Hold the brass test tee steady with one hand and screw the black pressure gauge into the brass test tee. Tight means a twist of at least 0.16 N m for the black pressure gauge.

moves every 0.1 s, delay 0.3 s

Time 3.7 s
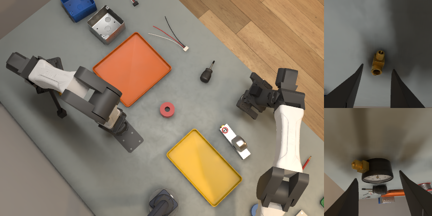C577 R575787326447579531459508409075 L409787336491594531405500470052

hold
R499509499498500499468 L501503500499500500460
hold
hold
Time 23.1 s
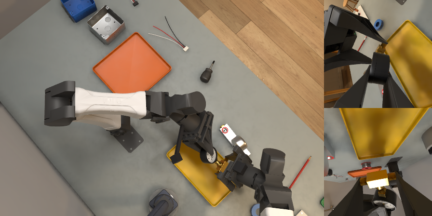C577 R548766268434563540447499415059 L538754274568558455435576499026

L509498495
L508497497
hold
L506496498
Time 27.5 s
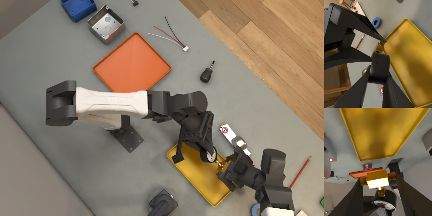C577 R549767267435564540447498415059 L538754275566561456432573500026

hold
L505492499500501497500
hold
L505492499
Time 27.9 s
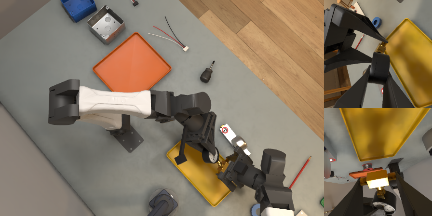C577 R549767267435564540447498415059 L539754274565563457431572501026

hold
L505493497
L505494496499502496500
L507495496499502496500
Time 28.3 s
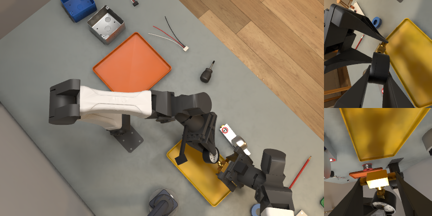C577 R549767267435564540447498415059 L540754274565563457430572501026

L507496494
L507499494499503497500
L507499494
L507499495499502498500
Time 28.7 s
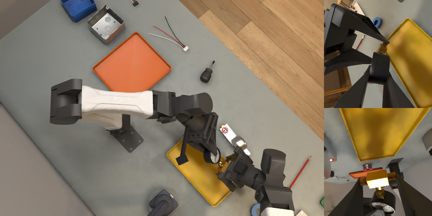C577 R549767267435564540447498415059 L541755274565562456431573501026

L506498496
hold
hold
hold
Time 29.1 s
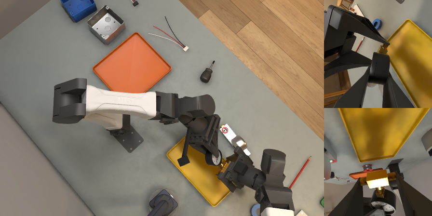C577 R549767267435565539447498415059 L542755272564562455432573502026

L505497498
L504498497499501498500
L504499497499501499500
L503500498500501500500
L503501498
L502501498500500501500
L501502498
hold
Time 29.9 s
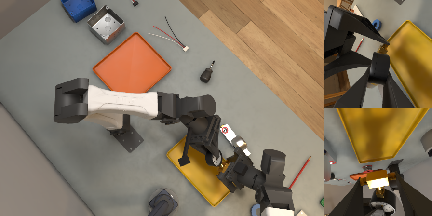C577 R549768266435566539446497416059 L542756272563562454431572503026

L501503499
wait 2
L497501501500499500500
L494499504500498498500
L491498506500498497500
L491497506500498497500
L495496503
L500495500500500497500
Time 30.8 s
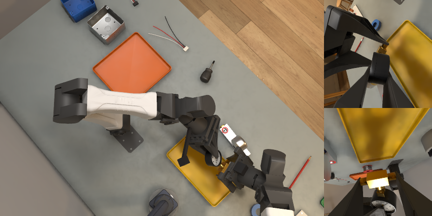C577 R549767266435565539447497416059 L541756273564562454431573502026

L503496498
L504496497500501497500
L504496497
hold
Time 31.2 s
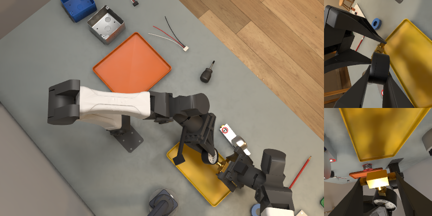C577 R549767267435564540447498415059 L539756274566561456433574501026

hold
hold
L504493499499500500500
L505491499499500503500
L506489499499500505500
